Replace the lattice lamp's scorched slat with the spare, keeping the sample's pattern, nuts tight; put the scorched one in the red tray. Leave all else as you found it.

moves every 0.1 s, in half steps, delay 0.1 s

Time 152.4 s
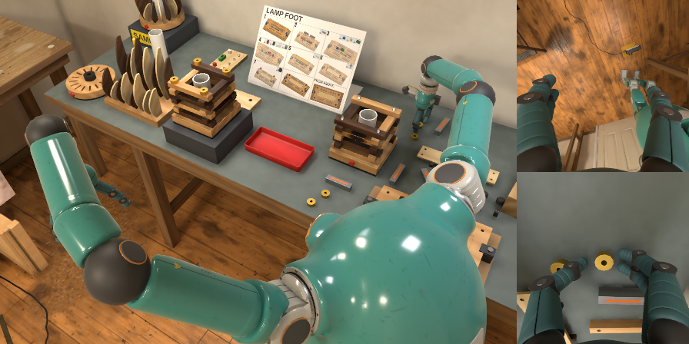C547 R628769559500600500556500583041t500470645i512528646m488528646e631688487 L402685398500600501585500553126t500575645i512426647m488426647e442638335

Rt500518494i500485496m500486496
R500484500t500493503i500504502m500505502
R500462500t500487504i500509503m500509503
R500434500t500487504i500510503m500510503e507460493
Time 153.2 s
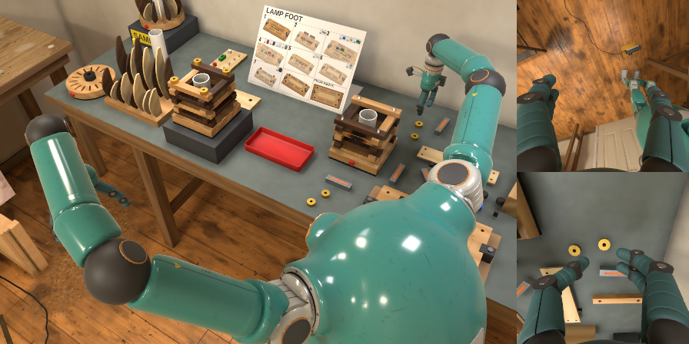C547 R628747559500600501556499583038t500472646i512527647m488527647e634678485 L402685398500600501585500553126t500575645i512426647m488426647e443638335

R494392499
R478402495
R453416490e487460494
R425440487e484464496
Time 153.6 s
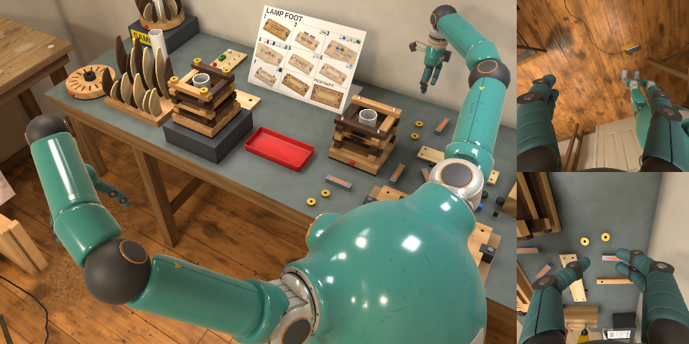C547 R625725558500600501556500583036t500473645i512526646m488526646e633670484 L402685398500600501585500553126t500575645i512426647m488426647e443638335

R403470482e486478498
R396490479e484486502
R394498479e477486505
R392502477
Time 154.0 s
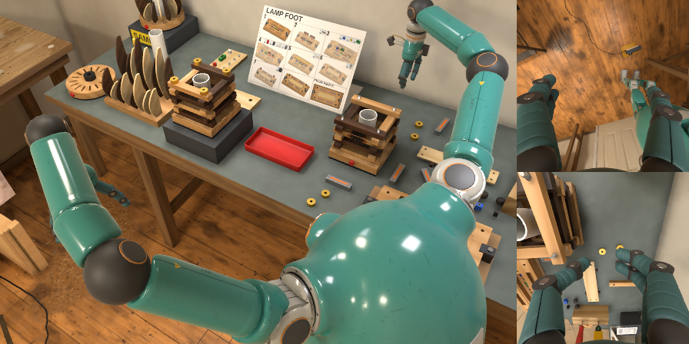C547 R604718554500600501556499583036t500473645i512526646m488526646e630664483 L402685398500600501585500553126t500575645i512426647m488426647e443638335

R392502477
R398502480
R409510483
R433516488
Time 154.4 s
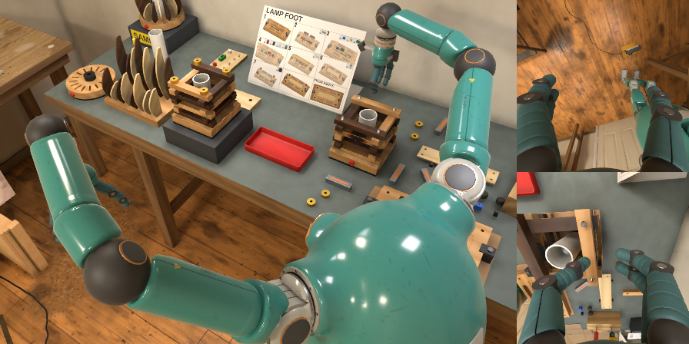C547 R582719549500600500556499583036t500473645i512526646m488526646e623663486 L402685398500600501585500553126t500575645i512426647m488426647e442638335

R463522493
R486520496
hold
R500502500
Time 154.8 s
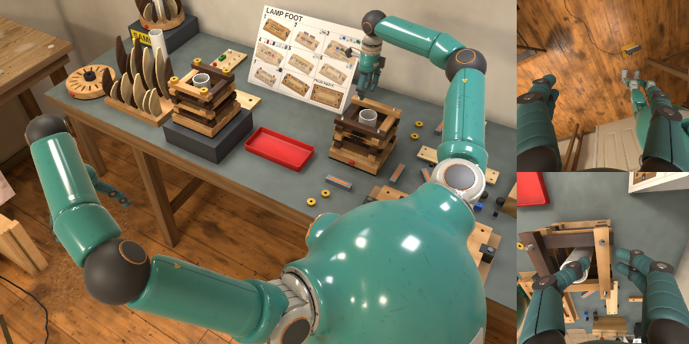C547 R574723548500600500556500583036t500473645i512526646m488526646e619664488 L402685398500600501585500553126t500575645i512426647m488426647e442638335

hold
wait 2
R502500500
R502500500500502500500
hold
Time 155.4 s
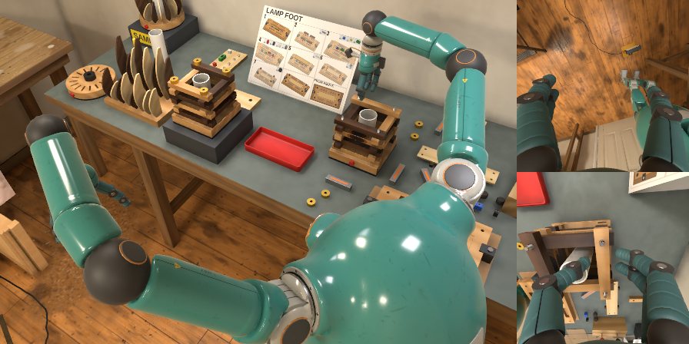C547 R574723548500600500556500583036t500473645i512526646m488526646e619664488 L402685398500600501585500553126t500575645i512426647m488426647e442638335

hold
R500516500
R500530498e502504500
R500534498
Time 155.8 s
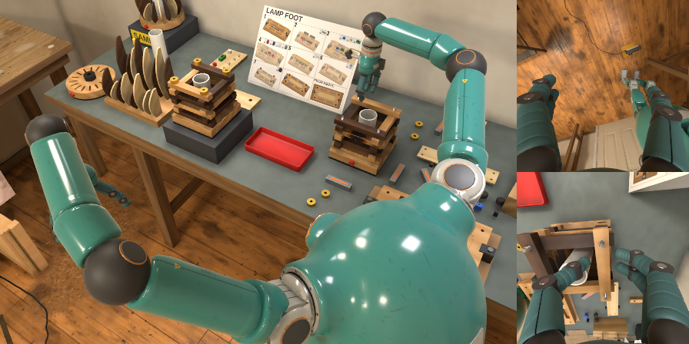C547 R574725548500600500557500582036t500473645i512526646m488526646e619665488 L402685398500600501585500553126t500575645i512426647m488426647e442638335

R498528500
R500524500
R500514500
R500508500
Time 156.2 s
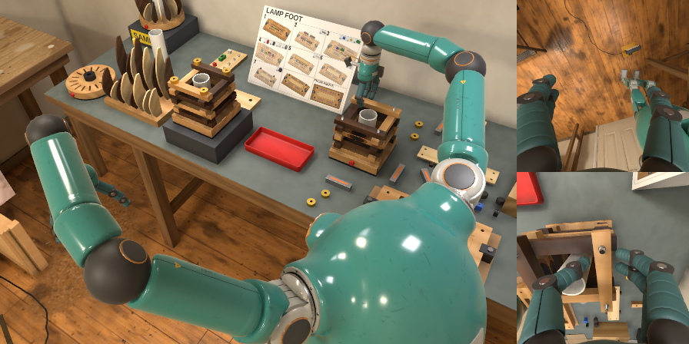C547 R574731547500600500557500582036t500473645i512526646m488526646e619666488 L402685398500600501585500553126t500575645i512426647m488426647e443638335

hold
hold
Rt500504500i500496500m500496500
Rt500511500i500489500m500489500
Rt500511500i500489500m500489500
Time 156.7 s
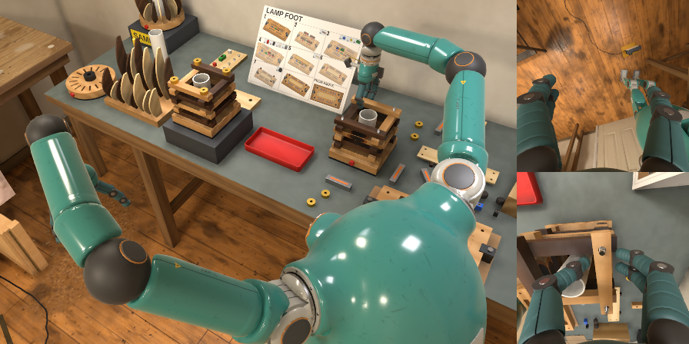C547 R574731547500600500557500582035t500474645i512525646m488525646e619666488 L402685398500600501585500553126t500575645i512426647m488426647e443638335

Rt500511500i500488500m500488500
Rt500503499i500498499m500498499
Rt500510495i500493496m500493496
Rt500518491i500488494m500488494
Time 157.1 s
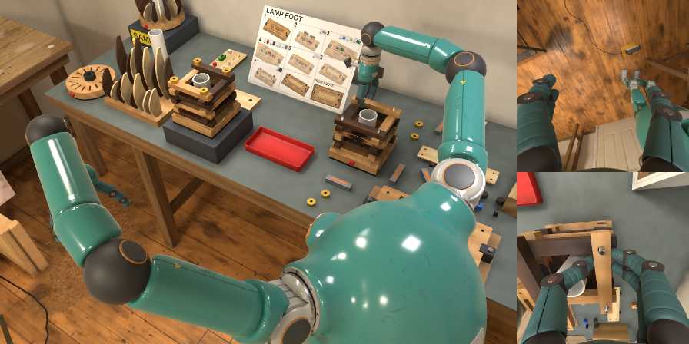C547 R574731547500600500557500582020t500481647i512518648m488518648e619666488 L402685398500600501585500553126t500575645i512426647m488426647e443638335

Rm500487495
Rt500518492i500486495m500485495
hold
hold
hold
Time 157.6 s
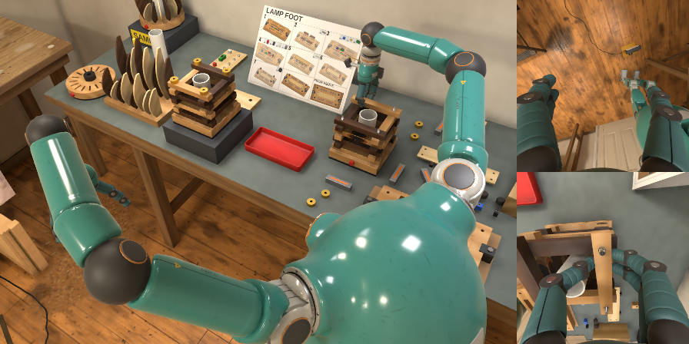C547 R574731547500600500557500582019t500482645i512518646m488518646e619666488 L402685398500600501585500553126t500575645i512426647m488426647e443638335

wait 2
R500490500
R500480500
R500470500
R500464500
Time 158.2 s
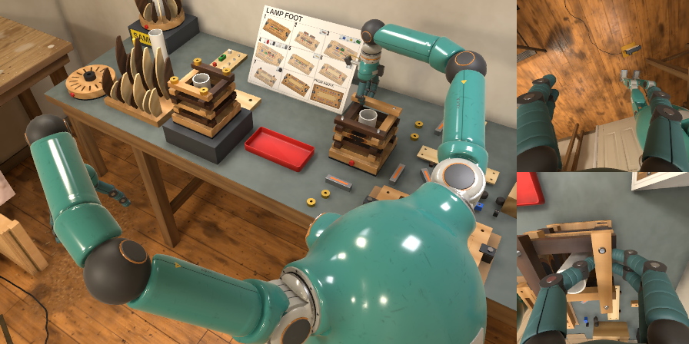C547 R574729547500600500557500582019t500482645i512518646m488518646e619666488 L402685398500600501585500553126t500575645i512426647m488426647e443638335

R500462502
R500466500
R500480500
hold
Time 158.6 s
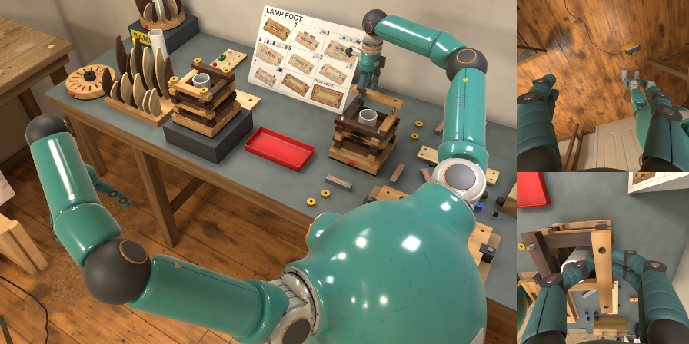C547 R574721547500600500557500582019t500482645i512518646m488518646e619664487 L402685398500600501585500553126t500575645i512426647m488426647e443638335

R500500500
hold
hold
R491492491500498500500
R479484477500494500500
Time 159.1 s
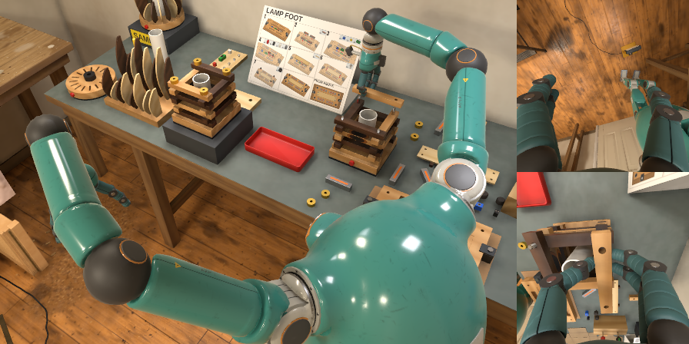C547 R574721547500600500557500582019t500482645i512518646m488518646e619663487 L402685398500600501585500553126t500575645i512426647m488426647e443638335

R457486457500482500500e503480490
R439492438500470500500
R430496427498460500500
R428498425498456500500
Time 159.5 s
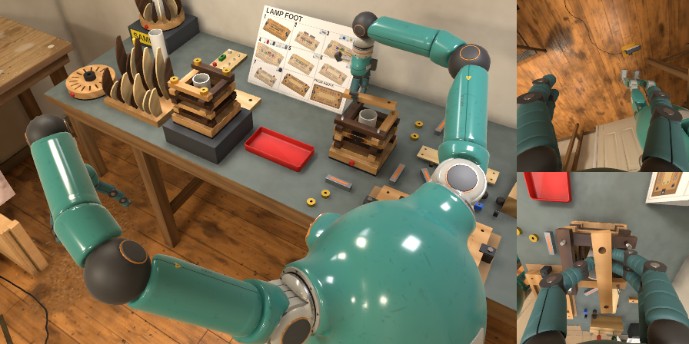C547 R564718537500600501543499591019t500482645i512518646m488518646e619660486 L402685398500600501585500553126t500575645i512426647m488426647e442638335

R428500425500454500500
R428500425500454502500e478488501
R427500423498454502500e469486502
R427500423498454500500
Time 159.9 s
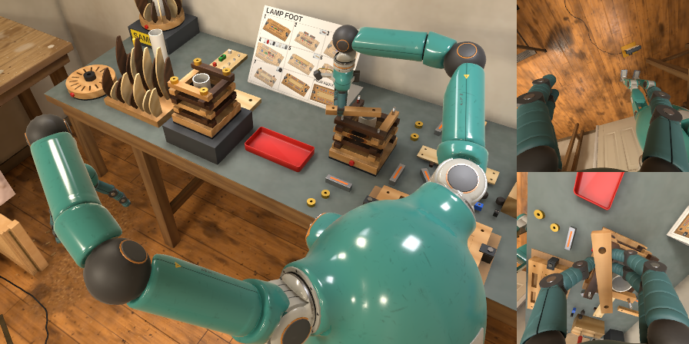C547 R548718520500600501509499600019t500482645i512518646m488518646e616658486 L402685398500600501585500553126t500575645i512426647m488426647e443638335

R427502423498454500500
R426500425500454502500
R430510427500454500500
R434526432498454500500e445500505
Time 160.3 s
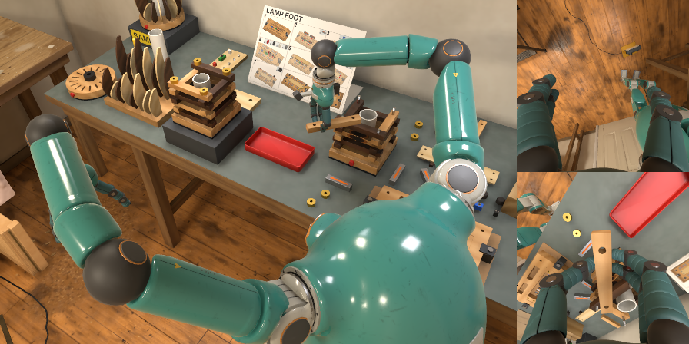C547 R533719503500600501475499597019t500482645i512518646m488518646e607657487 L402685398500600501585500553126t500575645i512426647m488426647e442638335

R448552445498454500500
R466578464500454500500
R482594482500454502500
R495600493498454502500
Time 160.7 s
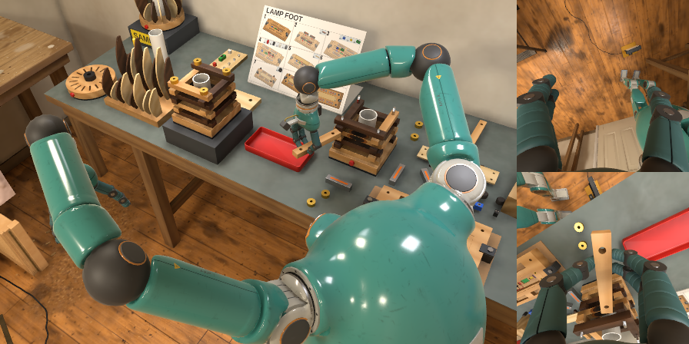C547 R523732493500600501443500582019t500482645i512518646m488518646e597660489 L402685398500600501585500553126t500575645i512426647m488426647e442638335

R502604500498456500500e488548513
R502604500500460500500e487546510
R500594500500472502500e487546510
R500588498500484500500e487546510
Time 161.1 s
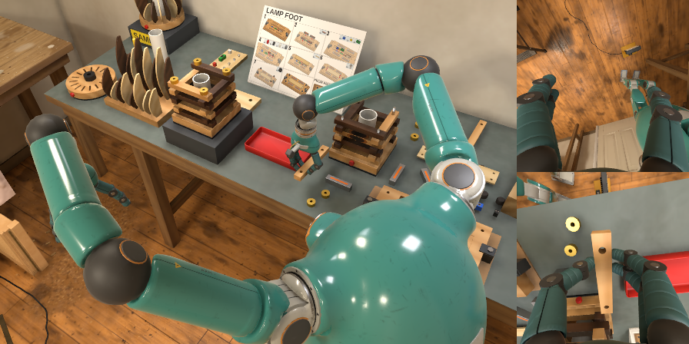C547 R522754493500600500420500560019t500482645i512518646m488518646e593670492 L402685398500600501585500553126t500575645i512426647m488426647e443638335

R500562502e489532505
R500540500
R502526500500500500500
R502522498
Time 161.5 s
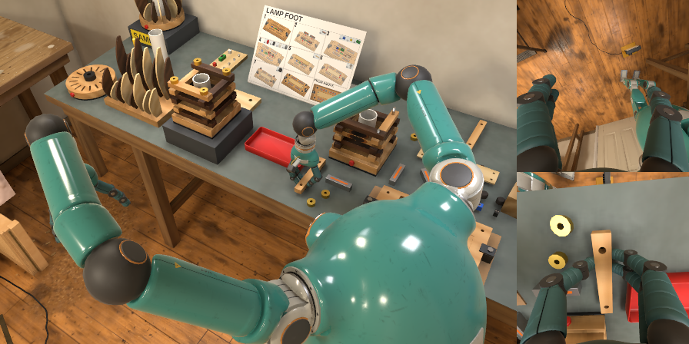C547 R522767493500600500418500557019t500482645i512518646m488518646e591678494 L402685398500600501585500553126t500575645i512426647m488426647e443638335

hold
hold
hold
R500502500
R500504500
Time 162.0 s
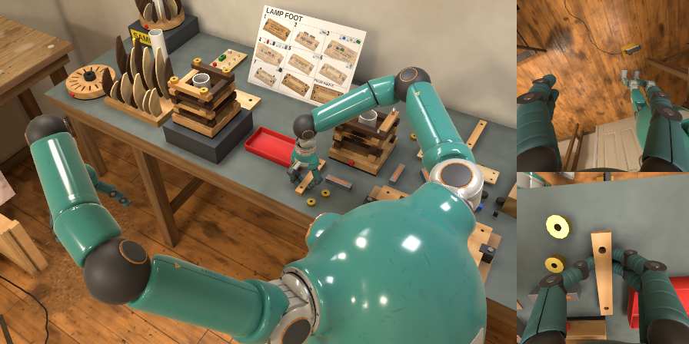C547 R522768493500600500418500557019t500482645i512518646m488518646e590680494 L402685398500600501585500553126t500575645i512426647m488426647e443638335

hold
R500504500
hold
hold
Rt500509497i500493498m500492498
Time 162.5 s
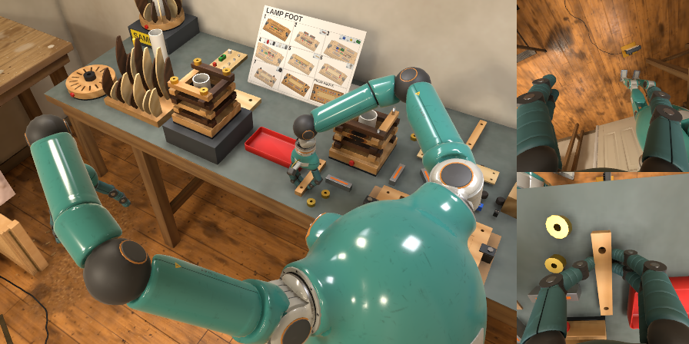C547 R522769493500600500418500557018t500482645i512518646m488518646e590680494 L402685398500600501585500553126t500575645i512426647m488426647e443638335

Rt500501500i500500501m500499500
Rt500499500i500502500m500502500
R500504500500500500500t500498500i500503500m500503500
Rt500497500i500504500m500504500
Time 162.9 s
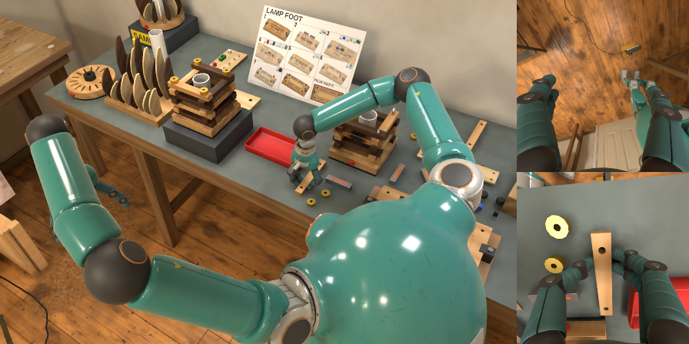C547 R522769493500600500418500557022t500480645i512519646m488520646e590680494 L402685398500600501585500553126t500575645i512426647m488426647e443638335

Rt500494500i500507500m500506500
Rt500493500i500508500m500507500
Rt500495500i500507500m500507500
Rt500498500i500506501
